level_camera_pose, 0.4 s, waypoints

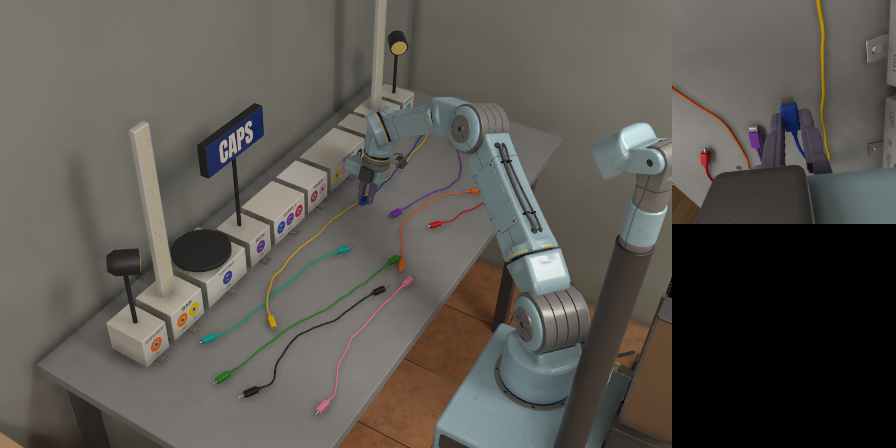R 93 1235 1588, -16 97 -18, -79 -1 62, 15. Base. Camera 1286, 1 64 77, 100 -1 0
R523809647484597482421499562015 B500500500

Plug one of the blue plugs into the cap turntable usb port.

R513803632480597486443500582000
